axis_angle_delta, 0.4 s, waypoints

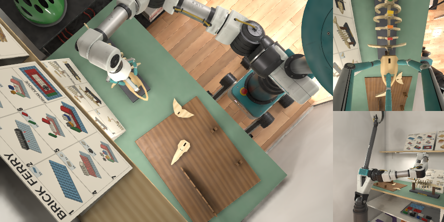R 546 -398 172, -8 17 -98, -83 54 16, 49, tips 0 -33 199, 31 19 200, -20 12 197. Base. Camera 624 -103 1468, -8 -9 -99, -73 68 0

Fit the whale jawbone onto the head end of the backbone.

position: 0.0 0.0 -1.6; rotation: 0.08 -0.99 0.13 0.1; gripper: 3.4; thumb: 0.0 0.8 -0.1; index: -1.0 -1.2 -0.3; middle: 0.0 0.0 0.0
base: 0.0 0.1 0.0
